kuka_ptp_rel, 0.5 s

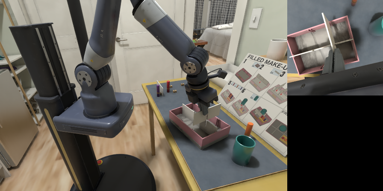R joints 5 33 102 24 34 -63, 503 12 918, 24 20 -95, 64 -76 0, 2. Torso joints 509. Base. Camera 426 -532 1278, -25 84 -48, 97 25 -7

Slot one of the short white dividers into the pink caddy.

PTP_REL {A1 -1.07, A2 1.96, A3 -0.90, A4 -3.12, A5 -0.36, A6 3.37}
GRIP(0.0)
